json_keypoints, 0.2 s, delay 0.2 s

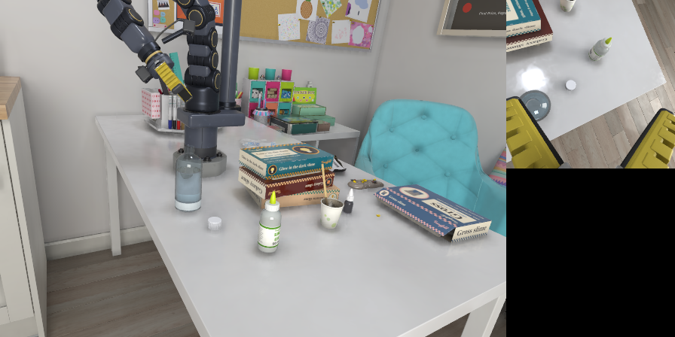R 291 -152 275, 50 51 -70, 85 -45 28, 88. Camera 947 -376 385, -80 49 -35, 49 87 9
{"arm": {"points": [230.7, -213.1, 359.0, 244.7, -127.9, 259.8, 336.5, -176.2, 290.1]}}

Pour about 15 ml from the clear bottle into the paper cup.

{"arm": {"points": [187.2, -271.3, 274.7, 193.9, -162.3, 201.3, 284.6, -221.0, 201.9]}}
